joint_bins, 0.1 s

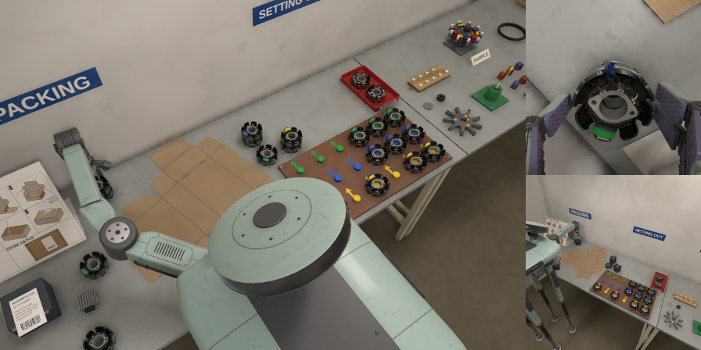R joints -48 97 87 53 86 97 119, 849 245 53, 0 0 -100, -83 56 0, 93. Torso joints 566. Base. Camera -119 190 1225, 48 -31 -82, -55 -83 0

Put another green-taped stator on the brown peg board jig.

128 128 128 128 128 128 128 153 128 128 128 128
